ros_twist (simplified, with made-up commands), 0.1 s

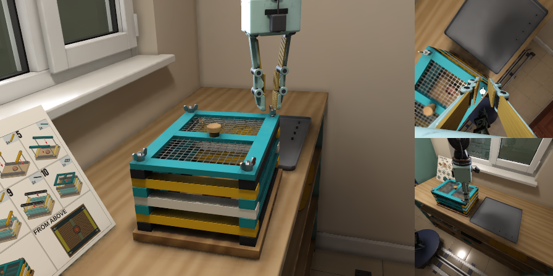R 652 -300 211, 0 1 -100, -51 -86 0, 26. Base. Camera 31 433 492, 71 -60 -37, -66 -75 -5

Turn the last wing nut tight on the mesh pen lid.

twist: {linear: {x: -0.026, y: 0.011, z: -0.010}, angular: {x: 0.00, y: 0.00, z: -0.17}}
gripper: {position: 0.026}
cmd_vel: {linear: {x: 0.000, y: 0.000}, angular: {z: 0.00}}
